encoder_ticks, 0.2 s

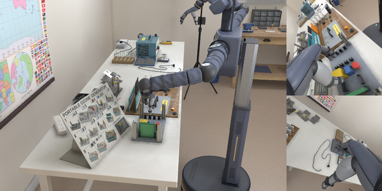R joints 40 123 -12 119 117 -69 19, 361 -411 441, 0 0 -100, 100 0 0, 96, tips 15 -12 123, 21 106 124, 4 106 125, -13 107 122, -28 104 102. L joints 73 90 -85 73 131 -86 -103, 376 556 144, 0 -2 -100, -17 99 -2, 60, tips 15 -10 125, 24 -85 126, 6 -84 126, -10 -41 62, -22 -40 56. Torso joints 820. Base. Camera -45 1949 909, 29 -86 -42, -95 -32 0
2509,3452,1913,3397,3384,1264,2261,96,15,-12,123,21,106,124,4,106,125,-13,107,122,-28,104,102,2876,3071,1085,2877,3541,1070,876,60,15,-10,125,24,-85,126,6,-84,126,-10,-41,62,-22,-40,56,820,0,0,2048

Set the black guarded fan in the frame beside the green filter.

2509,3452,1913,3397,3384,1264,2261,96,15,-12,123,21,106,124,4,106,125,-13,107,122,-28,104,102,2872,3097,1102,3020,3535,1131,963,89,15,5,125,23,-98,126,7,-99,126,-10,-41,64,-22,-40,57,820,0,0,2048
